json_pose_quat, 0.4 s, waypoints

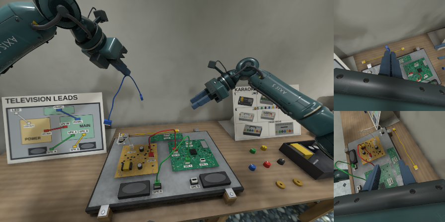R 516 -176 257, 16 74 -65, 98 -22 0, 42. L 553 83 382, 60 -37 -71, -52 -85 0, 1. Base. Camera 119 -11 463, 86 -11 -51, -13 -99 0
{"right": {"position": [0.516, -0.176, 0.257], "rotation": [0.264, -0.709, -0.567, -0.325], "gripper": 0.042}, "left": {"position": [0.553, 0.083, 0.382], "rotation": [0.103, 0.889, -0.251, 0.369], "gripper": 0.001}, "base": [0.000, 0.000, 0.000]}

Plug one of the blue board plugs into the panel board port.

{"right": {"position": [0.513, -0.138, 0.199], "rotation": [0.259, -0.720, -0.552, -0.332]}, "left": {"position": [0.566, -0.025, 0.342], "rotation": [0.038, 0.920, -0.085, 0.381], "gripper": 0.000}}
